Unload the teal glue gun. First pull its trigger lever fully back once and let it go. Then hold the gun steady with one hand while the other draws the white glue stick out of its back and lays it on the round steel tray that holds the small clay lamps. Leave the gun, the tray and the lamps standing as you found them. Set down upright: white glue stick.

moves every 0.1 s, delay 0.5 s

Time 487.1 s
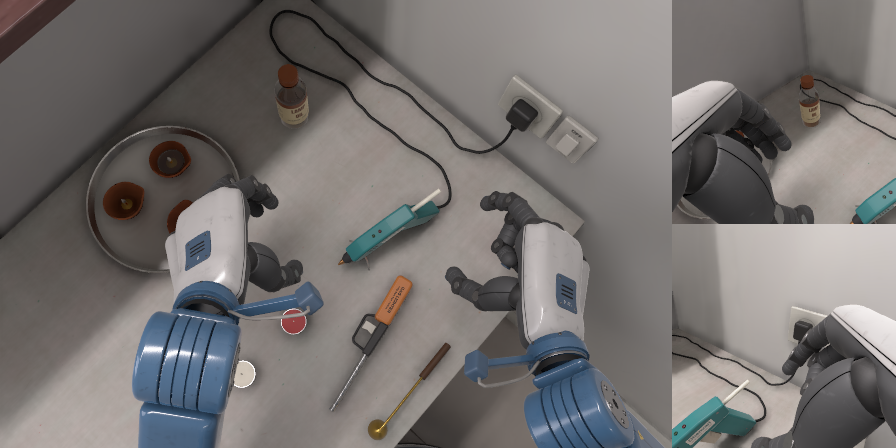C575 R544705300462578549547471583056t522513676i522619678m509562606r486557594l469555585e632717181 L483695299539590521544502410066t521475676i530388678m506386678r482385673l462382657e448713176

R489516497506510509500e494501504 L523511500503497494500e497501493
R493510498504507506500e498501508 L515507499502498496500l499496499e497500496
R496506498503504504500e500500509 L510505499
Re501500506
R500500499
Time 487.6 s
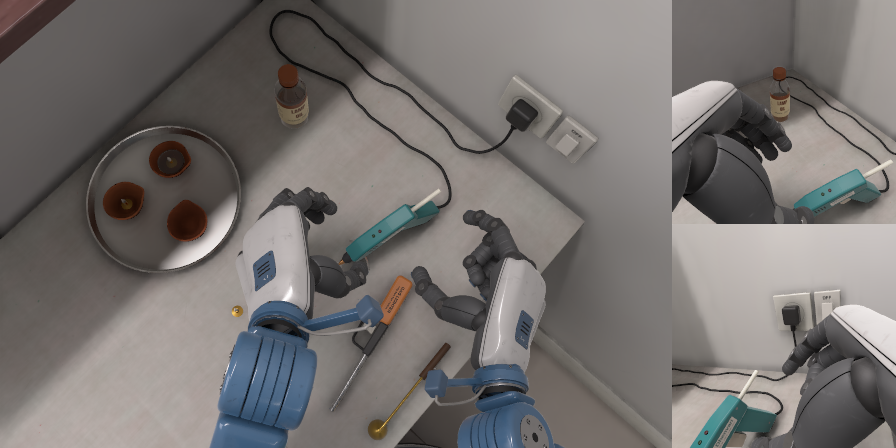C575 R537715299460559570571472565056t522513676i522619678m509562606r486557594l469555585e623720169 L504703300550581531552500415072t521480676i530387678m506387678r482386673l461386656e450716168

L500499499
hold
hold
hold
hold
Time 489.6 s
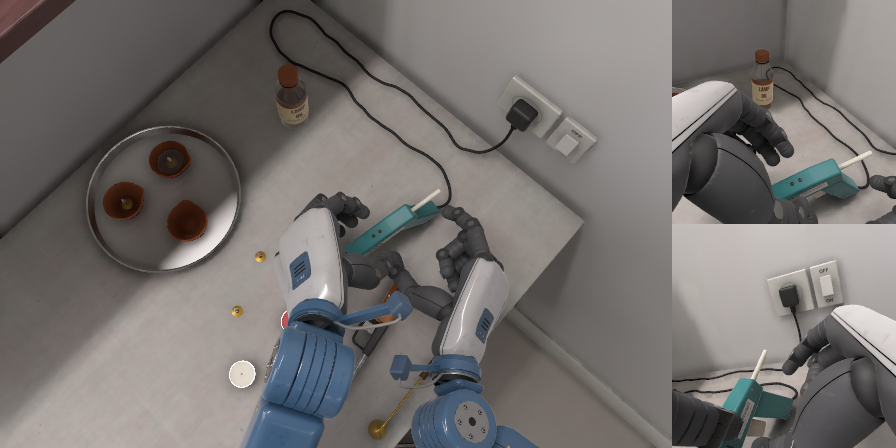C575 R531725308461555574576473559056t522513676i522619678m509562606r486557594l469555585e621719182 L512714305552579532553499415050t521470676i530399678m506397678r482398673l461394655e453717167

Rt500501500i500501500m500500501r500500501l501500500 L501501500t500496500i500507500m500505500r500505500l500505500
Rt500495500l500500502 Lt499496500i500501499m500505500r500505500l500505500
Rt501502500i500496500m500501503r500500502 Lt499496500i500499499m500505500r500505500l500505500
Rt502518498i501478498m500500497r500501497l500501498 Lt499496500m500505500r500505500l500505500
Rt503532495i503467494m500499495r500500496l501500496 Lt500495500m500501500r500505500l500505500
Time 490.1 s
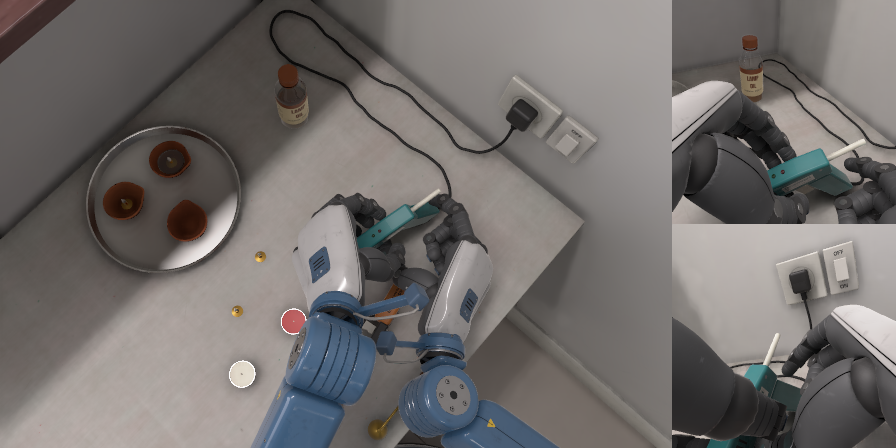C575 R528730314461555574576474560047t521519676i522612678m509562604r486557592l470555584e618719186 L516721308552579533553500415036t522465676i530408679m506406678r482406673l461402655e452716168

R500499499t503531494i503471493m500500495r500500496l501501496 Lt500495500r500505500l500505500
Rt503530493i503472492m500500495r500500496l501501496 Lt499499500m500501499r500501500l500502500
Ri503473492m500500496r500500496l501501496 Lt499489497i500506499m500505499r500503499
Rt504528493i503472492m500500496r500501496 Lt500478493i500511497m500507498
Rm500500496r499501496l500501497 Lt501469488i499515495m500509496r500505498
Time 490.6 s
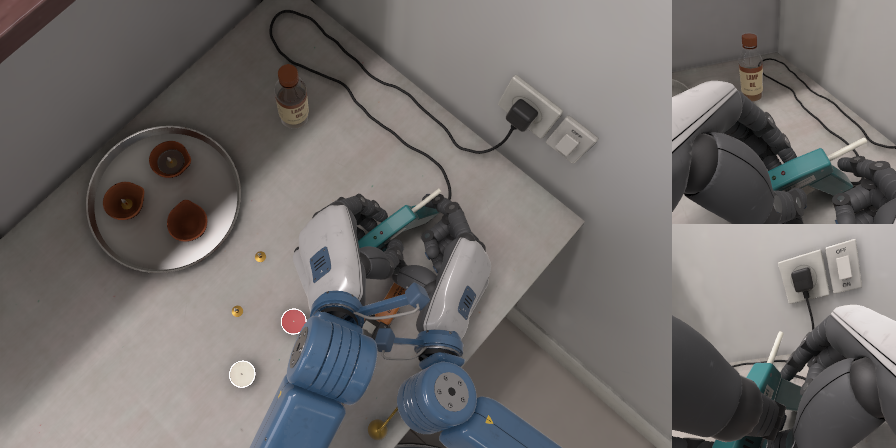C575 R528730314461555574576474560033t521527676i522602677m509562603r486557592l470556583e618719186 L516721308552579533553500415026t522459677i530409678m506413678r482414673l461411655e452716168

Rm500500496r499501496l500501497 Lt501470489m500509496
Rt503522496i502479495l500500498 Li499514495m500511496r501505498l500502500
Rt501507499i500493499m500500501r500500501l501499501
Rt500499500i500501500m500500503r501500503
hold
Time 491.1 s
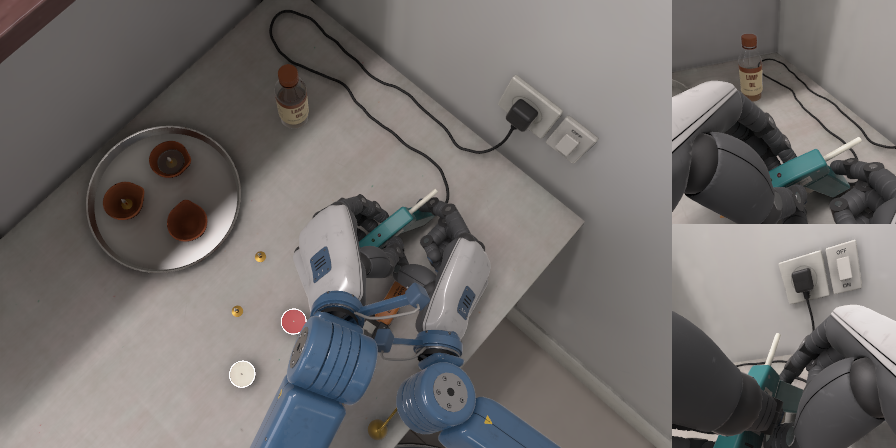C575 R527730314461555574576473560025t520533675i523597677m509562596r487558585l470557577e618719187 L516721308552579533553500415020t523455676i530412677m506414678r482416673l461413655e452716168

Rr500500501
Rt501503499i500500499
Rt501501499i500501499
Rt501497500i499507500m500500503r500500503l500499502
Rt502493500i499513501m500500506l500499505
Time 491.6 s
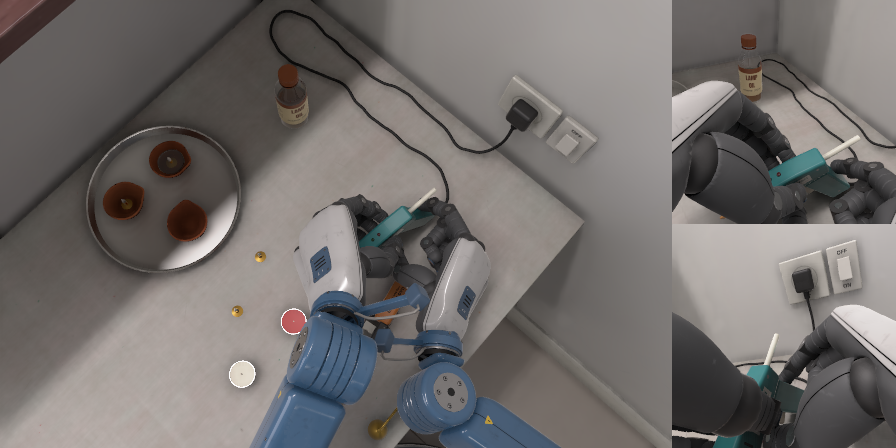C575 R527730314461555574576473560032t519528676i523600677m509561595r487558585l470557577e618719186 L516721308552579533553500415019t523454676i529413677m505414678r482416673l461415655e452716168

Rt502492501i499514501m500500507r499500503l500499505
Rt503494501i500508501m500500506r499500503l500499505
Rt502496500i500502500r499500503
Rt501499500r500500503
R502496496t501500500r500500503
R504493491t501501500l501500501
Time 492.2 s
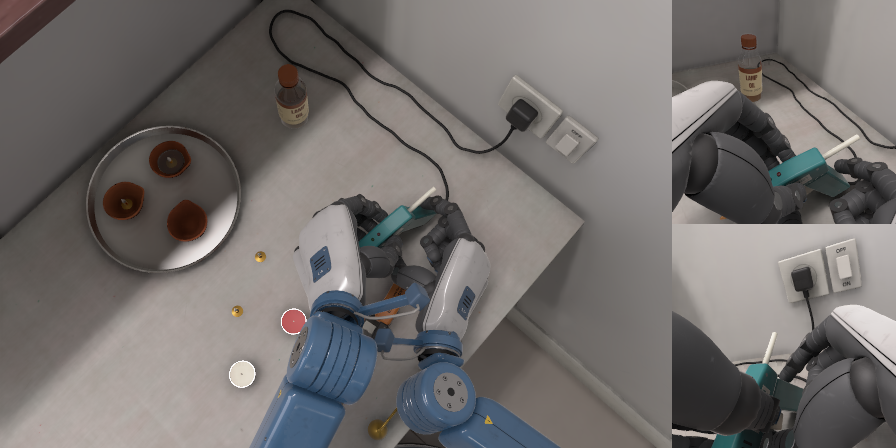C575 R527730314461555574576474560045t520520676i522611678m509561600r487557588l470556580e618719186 L516721308552579533553500415019t524454676i529412677m505414678r482416672l461415655e452716168

R508488484
R511483479500500500500t500501500i500498500m500500501
R514476477500497497500i500495500e522497491
R516471477501494495500t499500500i500492500e531494496
R516467481501490492500i499495500e537491504
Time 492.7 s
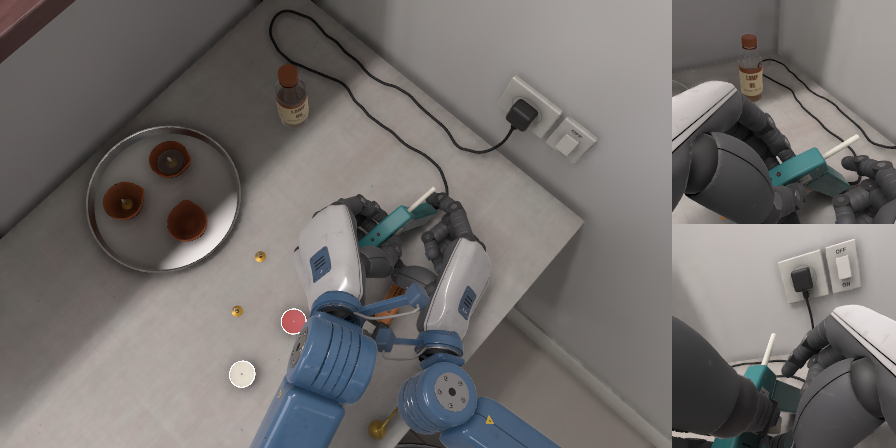C575 R528729313461555574576474560051t522515677i522615678m509561605r486557593l470555584e619719185 L516721308552579533553500415019t524454676i529412677m505414678r483416672l461415655e452716168

R514468485501488490500i500496500e539489510
R512470489501489490500t500505500e536487514
R509475491501490492500t501515499i502488498m500500497r500500497l500501497 Lt500472490m501511495r500504499
R506482494501493494500t500503500i500498500m500501500r500500501l500501500
R504488496501495497500t500502500r500500501l500500501
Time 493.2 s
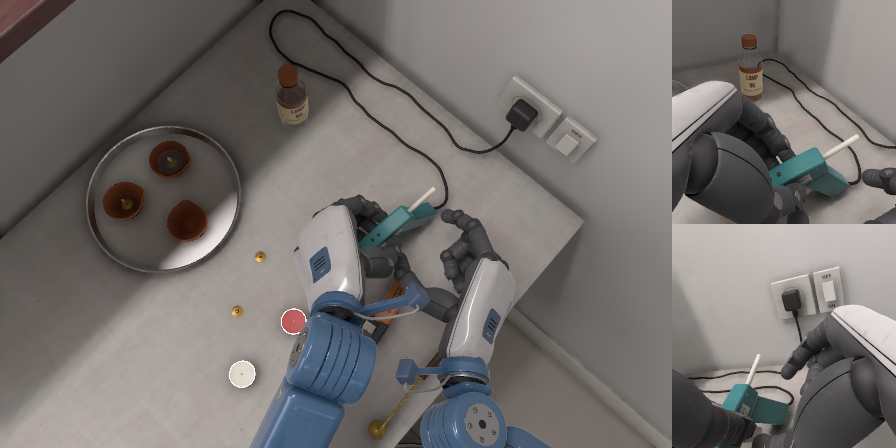C575 R535717301459558571569469565047t521516676i521608678m509561606r486557594l470555585e632717181 L516721308552579533553500415019t523454676i529412677m505414678r483416672l461415655e452716168

Rt500501500
Rt500507500i500495500m500500499r500500499l501500500
R500499499t501517498i502484497m500500496r500500496l501500496
Rt500501500i500501500m500500501r500500501l501500500
R500499499500500499500t500497501m500500502r500500502l500500501
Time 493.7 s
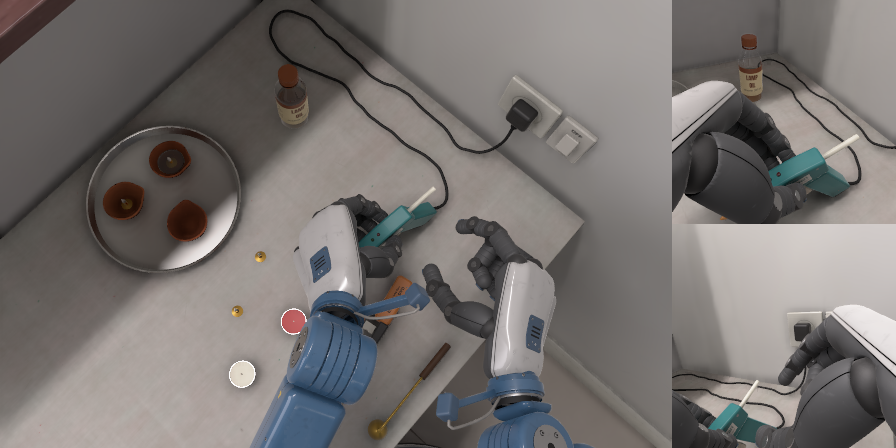C575 R539706297457562565554460574036t522524676i522602677m509562604r486557593l470556584e645712186 L516721308552579533553500415019t523454676i529412677m505415678r482417673l461415655e452716168

Rt499493501r500500502
R500500501500499498500
R499502502499498497500e501499505
R499504503498496495500e501499506
R500505504497494493500e502499507 Lt499472490
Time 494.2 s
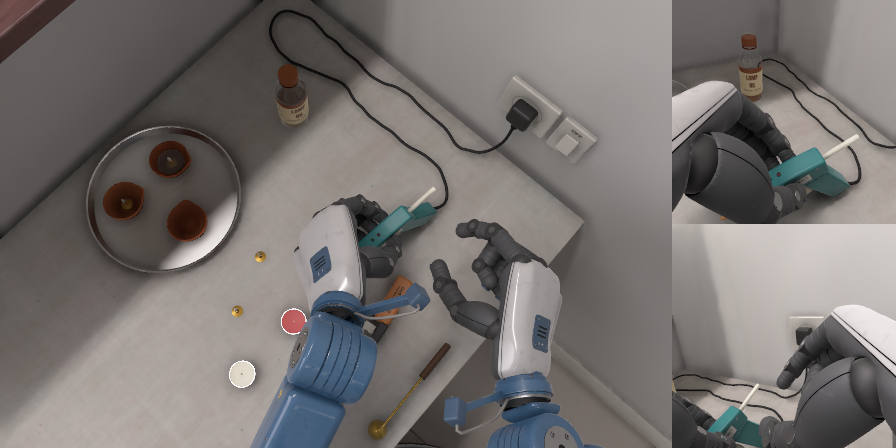C575 R539705297456562565553460575026t522533676i523599677m509562604r486557593l470555584e646712186 L516721308552579533553500415019t523454676i529412677m505415678r482417673l461415655e452716168

R500506505496493491500e504498509
R500506505495492490500e504496511
R500507506495490489500e504495511
R500506506496489488500e505495512
R500505506497488487500e506495514
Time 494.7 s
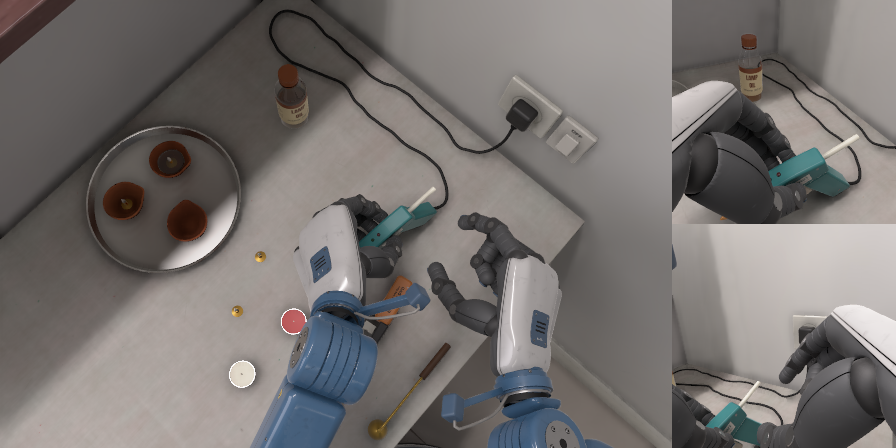C575 R539707298457566561547458578034t521528676i522604678m509562605r486557594l470556585e647711188 L516721308552579533553500415019t523454676i529412677m505415678r482417673l461415655e452716168

R500503506497486487500e507494514
R500501506497485487500e507494514
R501499506498484488500e507493515
R501497505499483488500e508493515
R501495505499483489500e508492515
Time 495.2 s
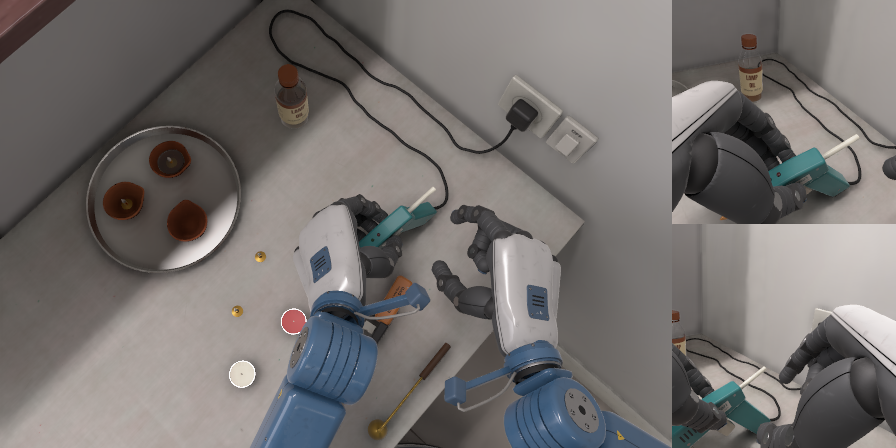C575 R539712301464580547522458588034t521528676i522604678m509562605r486557594l470556585e649709194 L516721308552579533553500415019t523454676i529412677m505415678r482417673l461415655e452716168

R501492505500483490500e507492514
R501490504502483491500e507492513
R501488504503483492500e507492513
R501486504503484493500e507492512
R501486503504485494500e506493511
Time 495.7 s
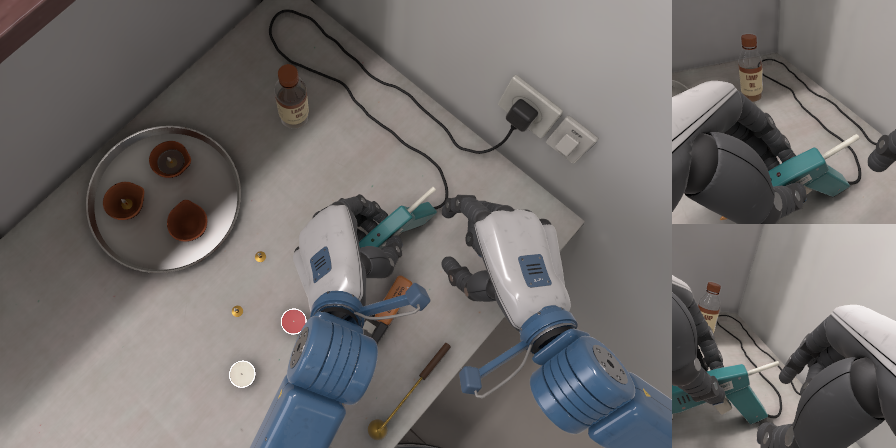C575 R540713304470589536490460591034t521528676i522604678m509562605r486557594l470556585e653706201 L516721308552579533553500415019t523454676i529412677m505415678r482417673l461415655e452716168

R501486503504487495500e505494510
R501487502504488496500e505494509 Lt498472490m501512495
R501487502504490497500e504494508
R500488502504491498500e503496507
R499489501503493499500e502497506
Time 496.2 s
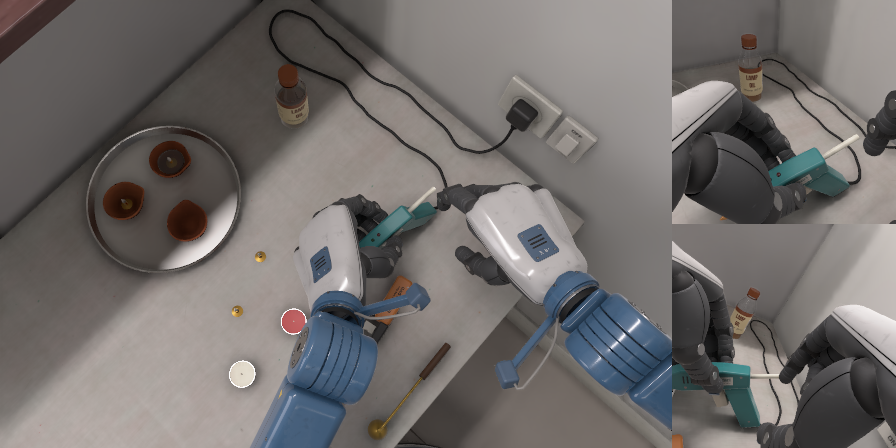C575 R541708306475592530457461582034t521528676i522604678m509562605r486557594l470556585e657702207 L516721308552579533553500415019t523454676i529412677m505415678r482417673l461415655e452716168

R500492501502495499500e501497505
R500495500501497499500e501498503
R500497499
Lt497476492i500513496m501511495
Lt496480494i500510497m501510496r500503499
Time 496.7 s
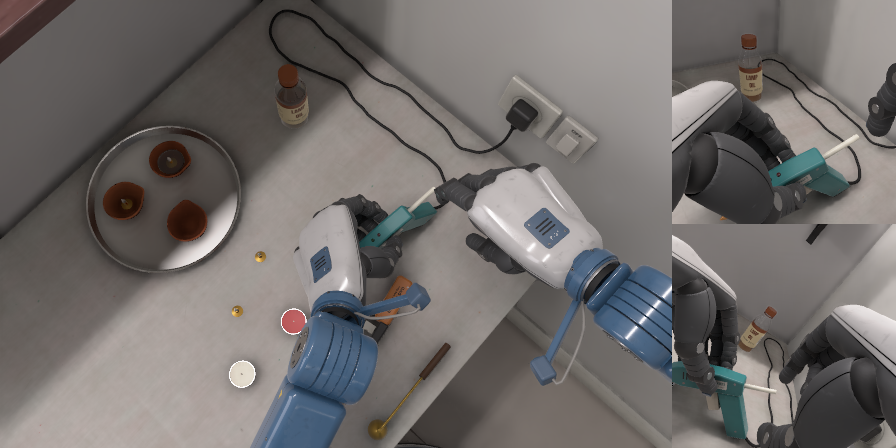C575 R541702308475591532440459569034t521528676i522604678m509562605r486557594l470556585e659699211 L516721308552579533553500415019t523454676i529413677m506415678r482417673l461415655e452716168

Lt496481494m500509496
Lm500509496
Lt497480494i500509498
R499499499
R498499499
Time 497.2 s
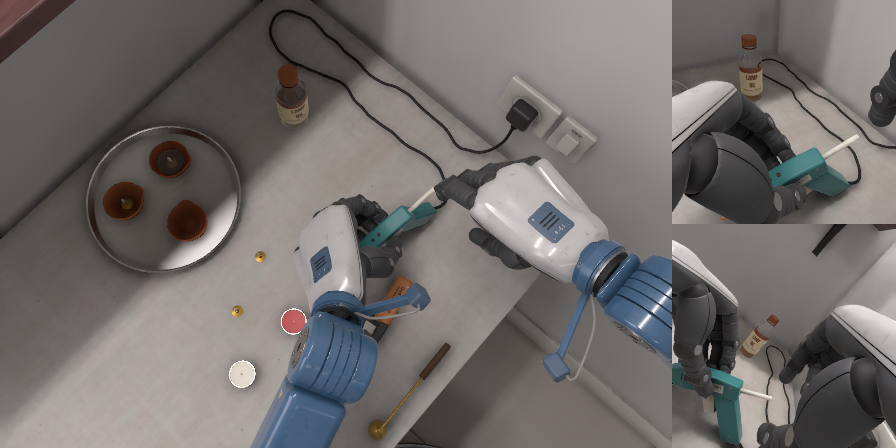C575 R541700308475591533437459566034t521528676i522604678m509562605r486557594l470556585e659699211 L516721308552579533553500415020t523455676i529413677m506415678r482417673l461415655e452716168

R498499499501500500500 Lt498477493i500510497m501510496
Lt497480494i500508497m501509496
Lt498478493i500509497
Lt498480494
Li500508498
Re489508495
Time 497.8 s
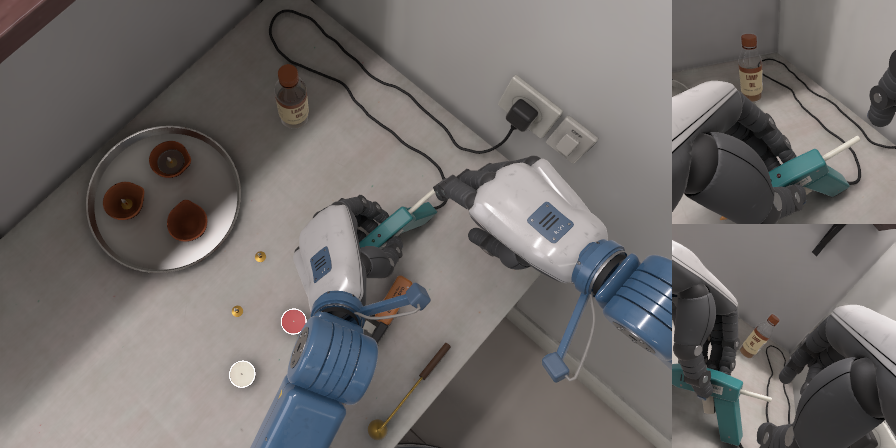C575 R541700308475591533437459566034t521528676i522604678m509562605r486557594l470556585e659699211 L516721308552579533553500415020t522456676i530413677m506415677r482417673l461415655e452716168

Re479516489
Re474520486
R499498499e472519486
Re471518486
Re470517486
Re469516486
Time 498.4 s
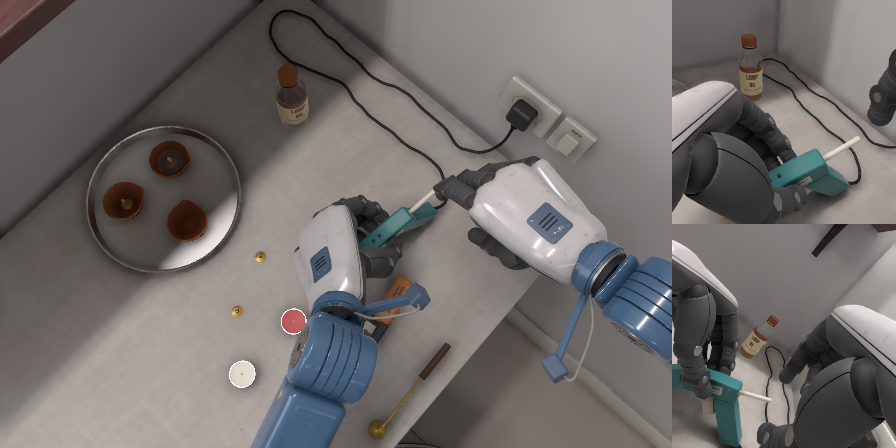C575 R541700308475591533437459566034t521528676i522604678m509562605r486557594l470556585e655702208 L516721308552579533553500415020t522456676i530413677m506415677r482417673l461415655e452716168

Re467515487
Re467513488
Re477509492
hold
hold
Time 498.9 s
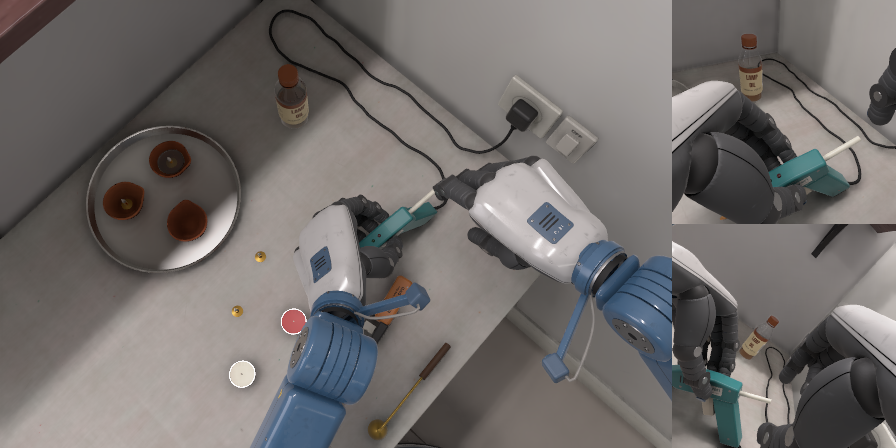C575 R541700308475591533437459566034t521528676i522604678m509562605r486557594l470556585e641711200 L516721308552579533553500415020t522456676i530413677m506415677r482417673l461415655e452716168

R496500504500498500500t500501500
R492503508500496499500t500505500i499497500
R488508514501494499500t500508500i499493500
R485512517501493499500t500510500i500490500
R487514515t500510500i500489500
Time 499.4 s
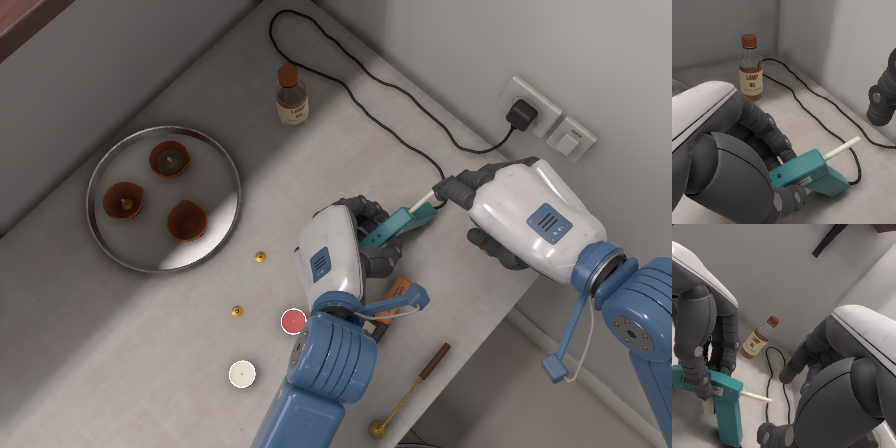C575 R541700308475591533437459566034t521528676i522604678m509562605r486557594l470556585e632715196 L516721308552579533553500415020t522456676i530413677m506415677r482417673l461415655e452716168

R491515510501498500500t500510500i501489500
R494515505t500499500i500499500 Lt499478493i499510497r501503499
R495514504t500503499i500495499m500500498r500500498l500500498 Lt500475492i499511496m500510496
R496513503t499500500i500497500m500500501r499500500l501500500e494502498 Lt499480494i499509497m500509496
R496510503t500503500m500500501r500500501l500500501e494502498
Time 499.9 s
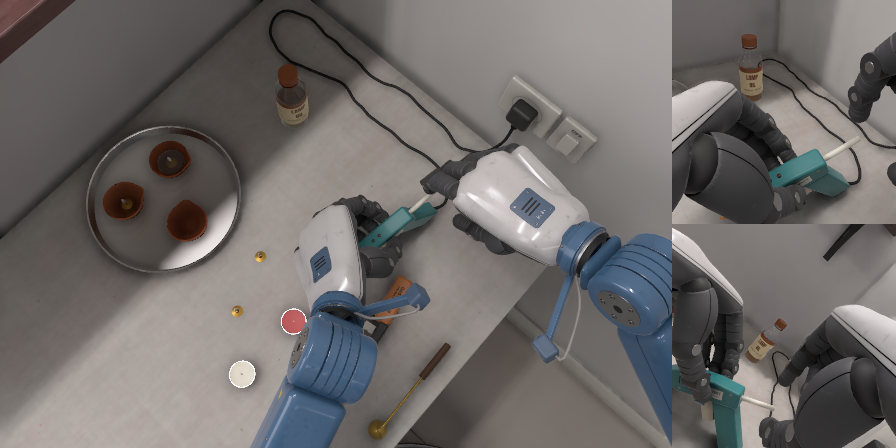C575 R535704315474591531431460560020t521538676i522597678m509562605r486557594l470556585e632713205 L516721308552579533553500415020t522456676i530413677m506415677r482417673l461415655e452716168

R498505501500500500500t500502501i500498501r500500501e496501500 Lt499478493
Rt500499500i500499500 Lt500475492i500511497m500510496
R500499499t500504499i500495498m500500498r500500499l501500499 Lt500476493i500510497
Rt500501500i500497500m499500500r500501500l501500500 Lt500475492i500511496
Rt500504500i500497500r500501500 Lt500472490i499513495m501511495
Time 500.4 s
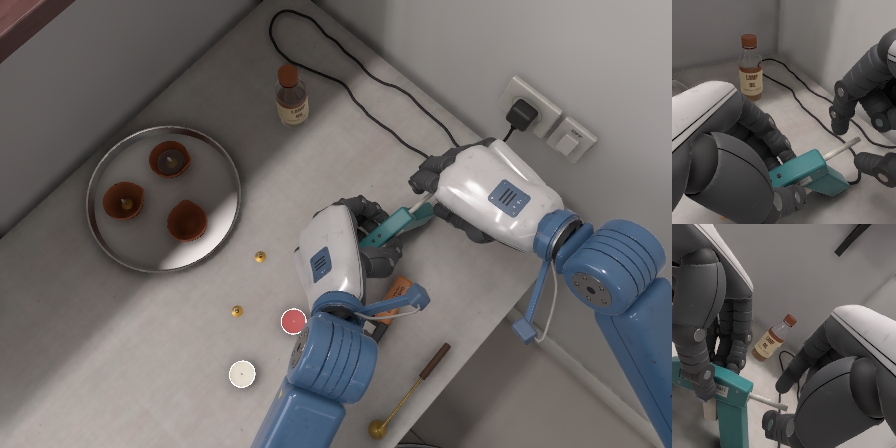C575 R533712318473591531430459559010t521543676i522588678m509562605r486557593l470556584e631714204 L516721308552579533553500415020t522456676i529414677m506415677r482417673l461415655e452716168

Ri500498501m500500501r500500501 Lt500470490i499514495r500504499
Rt500504500i501495500
Rt500504500
Ri501495500
Rt500504500i499500500
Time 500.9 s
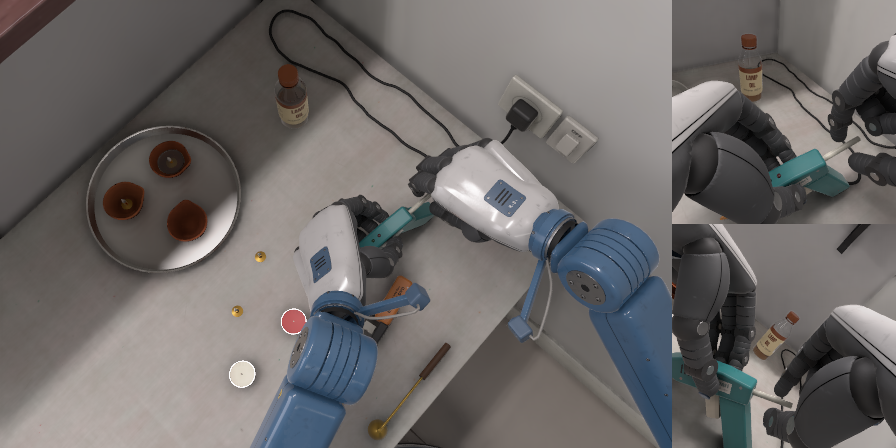C575 R532713318473591531430459559006t521546676i522584678m509562605r486557594l470556585e630714204 L516721308552579533553500415020t523456676i530413677m505415678r482417673l461415655e452716168

hold
Rt500504500
Rt500504500
Rt500504500
Rt500501499i501495498m500500499r500500499l500500499
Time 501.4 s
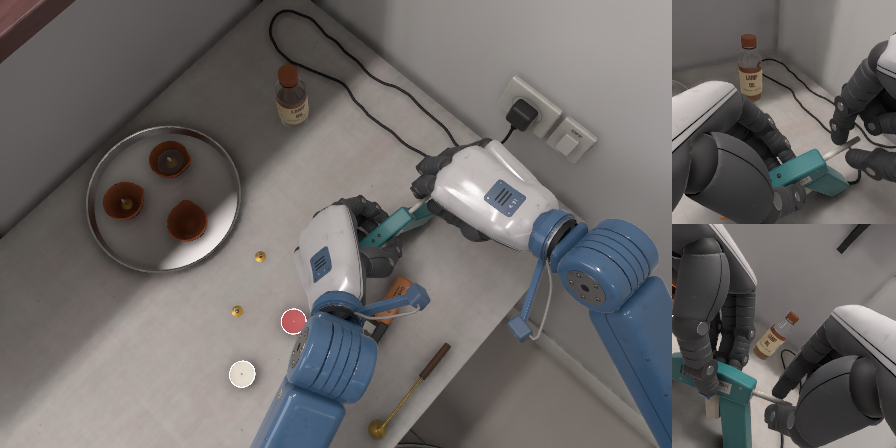C575 R532713318473591531430459559000t522551676i523579679m509562606r486557594l470556585e630714204 L516721308552579533553500415019t523455676i529413677m506415677r482417673l461415655e452716168

Rt500504498i501491497m500500496r500500496l500500497
Rt501508497i502488496m500499495l501500496
Ri502490497m500500495r500500496l501501496
Rm500500495r500500496l501501496
Rm500500496r500500496l501501496
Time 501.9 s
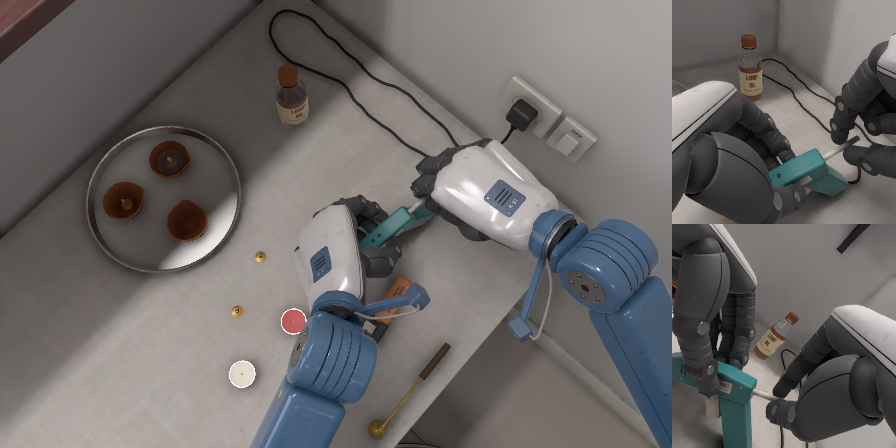C575 R532713318473591531430459559000t522555676i523580678m509562605r486557594l470556584e630714204 L516721308552579533553500415019t523455676i529413677m506415677r482417673l461415655e452716168

Rm500500496r500501496
Rm500500496r500501496l500501497
hold
R501498500m500500496r499501496l500501497
R503497501
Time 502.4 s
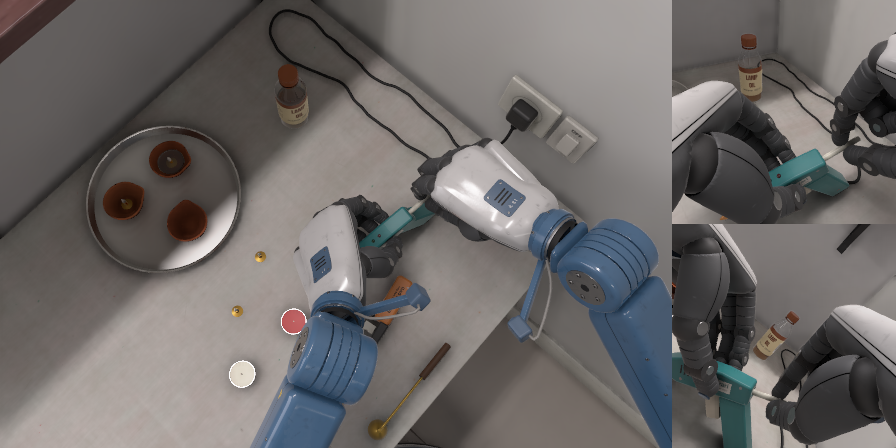C575 R532713318473591531430459559000t522555676i523578678m509562597r486557587l470557578e630714204 L516721308552579533553500415019t523455676i529413677m506415677r482417673l461415655e452716168

R505495503m500501496r499501497l500501497
R507494504
R508493505i501492497m500501498r500502499l500501499
R509494505
R509494506
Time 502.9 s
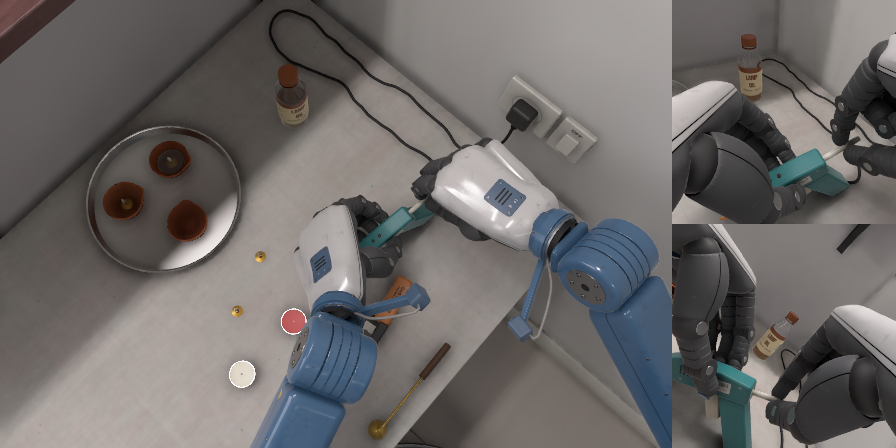C575 R532713319473591531430459559000t522555676i524578678m509562592r486558582l470558574e631713204 L516721308552579533553500415019t523455676i529413677m506415677r482417673l461415655e452716168

R510495507t499503499i500497499r499502499
R511495509t498500500m500499502r500500501l501499502
R513494510m500499504r500499503l501499503
R512492509i500497499l501499503
R512492508t499497501i499504501m500499514r500497512l501497511
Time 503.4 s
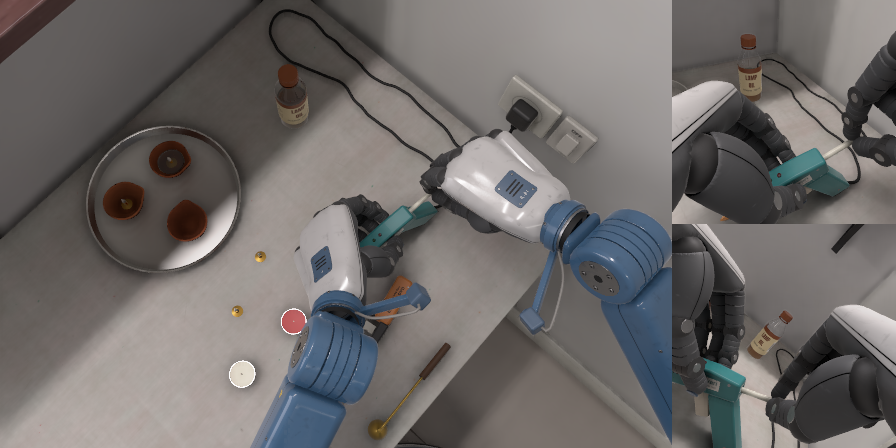C575 R536710321473591531430459559000t524559675i524575677m509564589r486560580l469559572e633712206 L516721308552579533553500415019t523455676i529413677m506415677r482417673l461415655e452716168

R508494505t499501501i500500501r500498511
R505495503i500499501
R502497501i500497501
Rt500501500i500499500
Rt501506498i501494498m500500499r500500499l500500498
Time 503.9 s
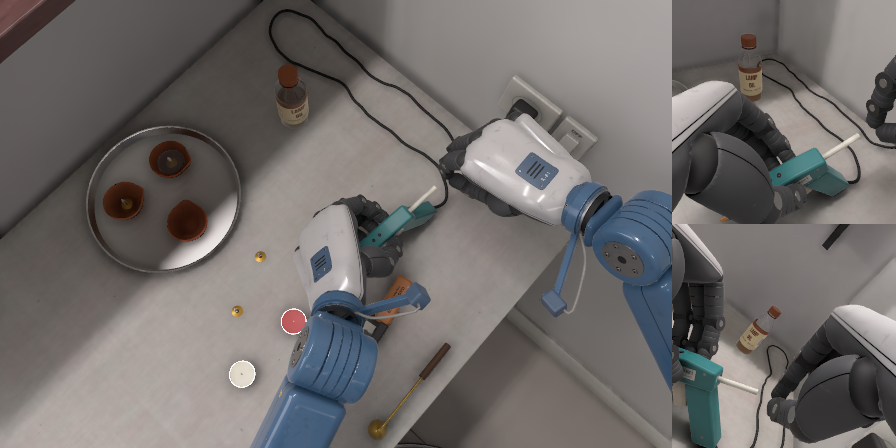C575 R542708326473591531430459559000t522557676i523576677m509562596r486558586l470557578e637709210 L516721308552579533553500415019t523455676i529413677m506415677r482418673l461415655e452716168

Rt501511497i502490496m500499495r500500496l501500496
Rt501508498i501493498r500500496l501501496
Rt500504499i500496499m500500496r500500497
R498500498t500501499i500499499
R496501497t500495500i500504500m500500502r500500501l500499501
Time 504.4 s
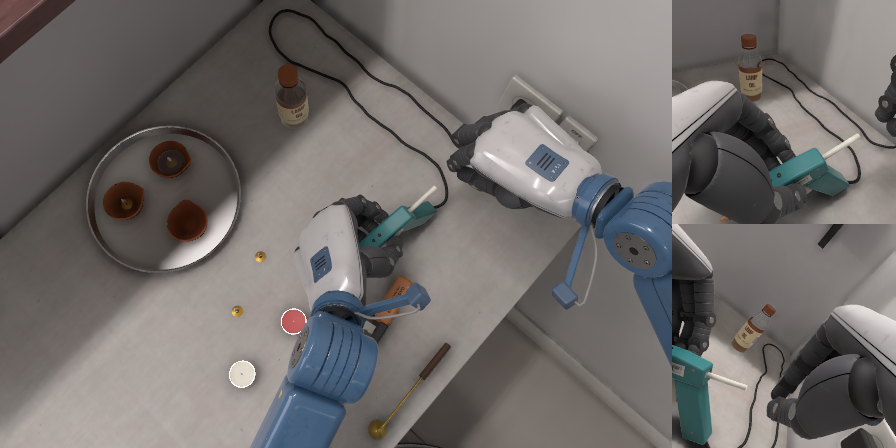C575 R543707327473591531430459559000t521558677i523576678m509562605r486557593l470556585e638709211 L516721308552579533553500415019t523455676i529413677m506415677r482418673l461415655e452716168

R494502495500499500500t500490500i499510500m500500503r500500503l500500503
R493502495t500489500i499510500m500500503l500500503
R492502495500499500500m500500503r500500503
R492502495500499500500m499500503l500499501
R492503494
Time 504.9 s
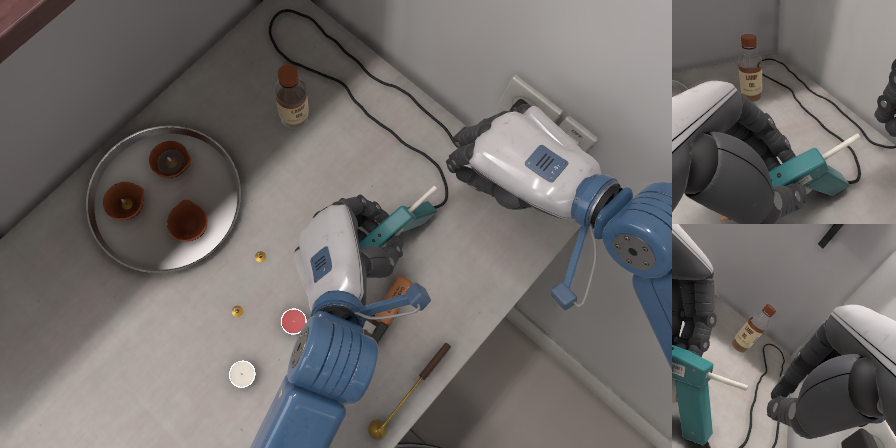C575 R543707327473591531430459559000t521557676i523577678m509561600r486557590l470556581e638709211 L516721308552579533553500415019t523455676i529413677m506415677r482418673l461415655e452716168

R492503494501499500500
R491504493
R490504491500499501500
R489505490
R489505490
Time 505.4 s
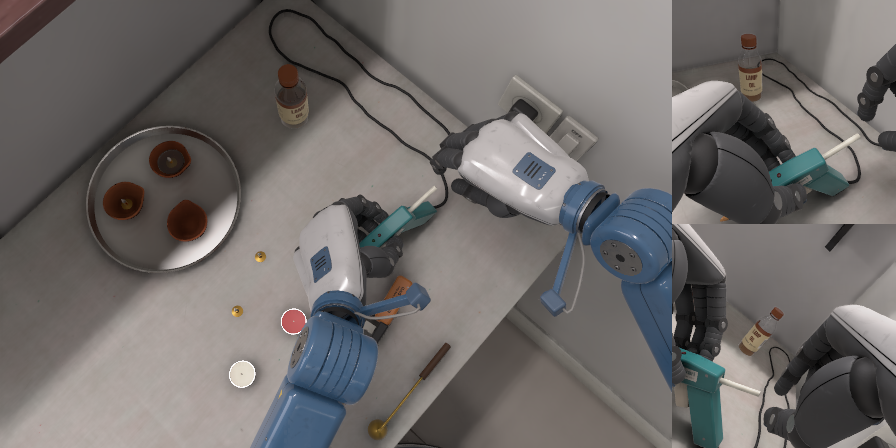C575 R539709324473591531429460558006t521547676i522586678m509561605r486557594l470555584e636710210 L516721308552579533553500415019t523455676i529413677m506415677r482418673l461415655e452716168

R489506490
R490505491
R493503494 Lt498471490r501504499
R497500497
hold
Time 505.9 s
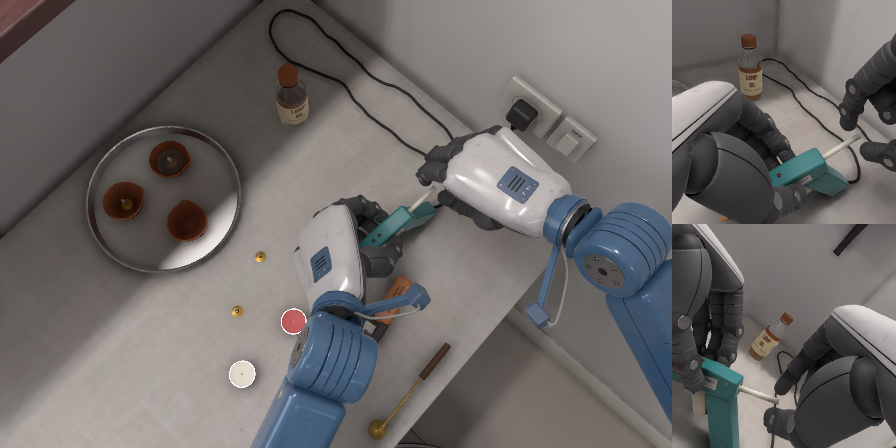C575 R534712320472591530429459557006t521547676i522586678m508561606r486557594l469555584e634712207 L516721308552579533553500415019t523455676i529413677m506415677r482418673l461415655e452716168

Rt500502500i500499500 L500499499
Rt500505500i500496500
hold
Rt500504500i500496500 Lt497479493i500510497m501510496r500502499
Rt500504500i500496500 Lt497481494i500509497m501509496
Ri500496500
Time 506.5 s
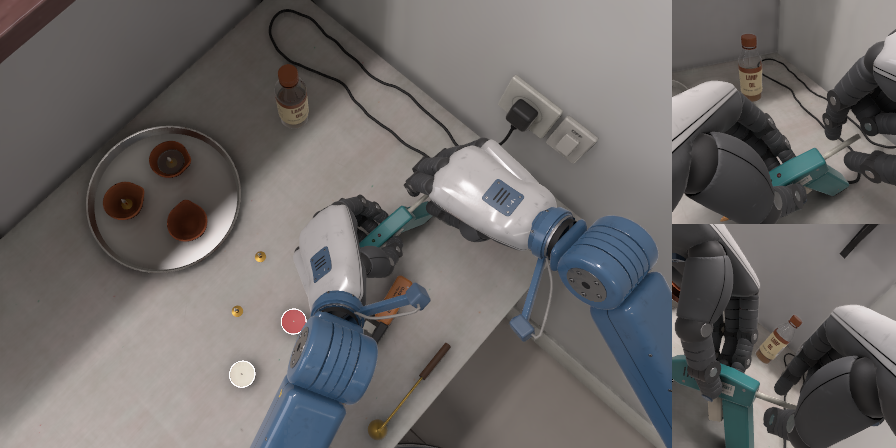C575 R531713318472591530429459557005t521547676i522586678m508561606r486557594l469555584e632713205 L516721308552579533553500415019t523455676i529413677m506415677r482418673l461415655e452716168

Rt500504500i500496500 Lm500509496r500503499
Rt500499500i501496500
Rt501504499i501496499
Rt501512496i502488495m501500496r500501497l501501497
Rt502521493i503481492m501499495r500500496l501501496
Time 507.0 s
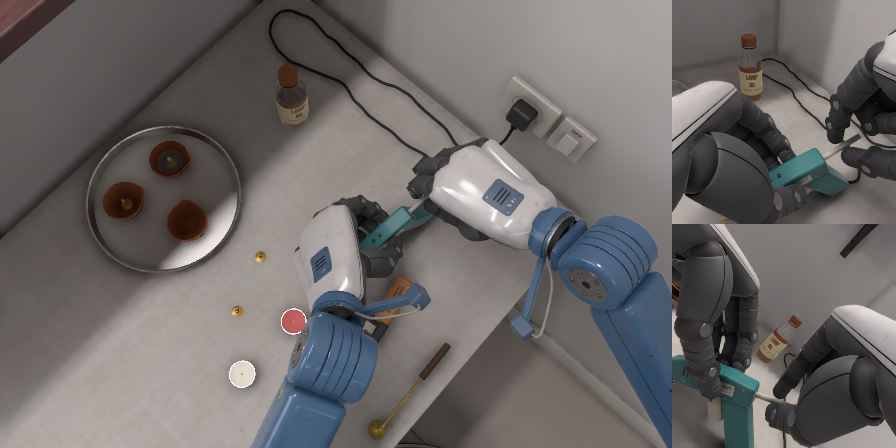C575 R531713318472591530429459557000t521553677i523580678m508561606r486557594l469555584e632713205 L516721308552579533553500415020t523455676i529413677m506415677r482417673l461415655e452716168

Rt502522492i503480492r500500496
Rt502522492i504480492m500500495r500500496l501501496
Rm500500495r499500496
Rr499500496l501501497
Rm500500496r500501496l500501497
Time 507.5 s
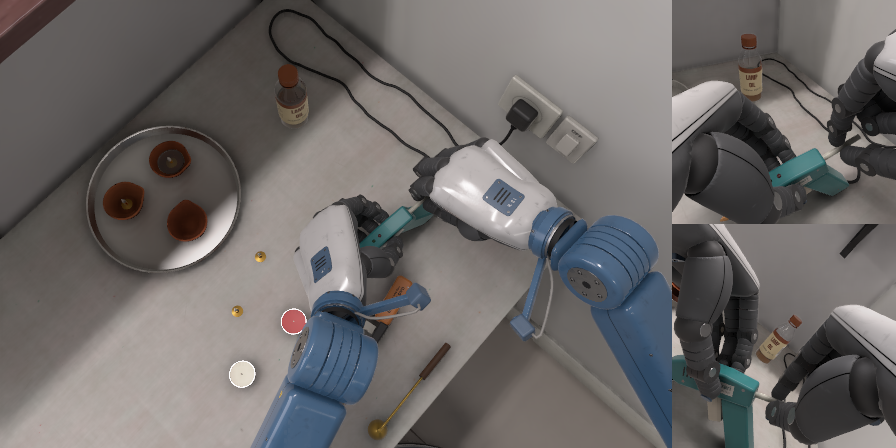C575 R531714318472591530429459557000t522555676i523577678m509561602r486557590l470556581e632713205 L516721308552579533553500415020t523456676i529413677m506415677r482418673l461415655e452716168

Rm500500496r500501496l500501497
R500499499
R501498500m500501496r499501497l500501497
R503497502
R505496503
